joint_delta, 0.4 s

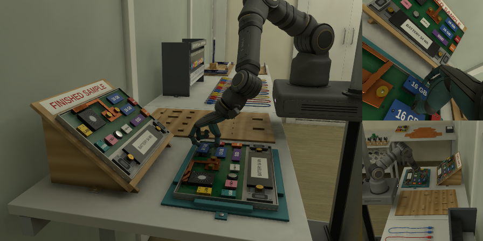R joints -32 57 34 98 -93 55 135, 379 365 789, 1 7 -100, 98 -18 0, 15, tips 14 20 91, 14 57 93, 6 38 53. Torso joints 557. Base. Camera 254 1166 1124, 22 -93 -30, -97 -23 -1

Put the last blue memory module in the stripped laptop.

R510490491529452458506485t500510495i502489495m500500500 B500500500
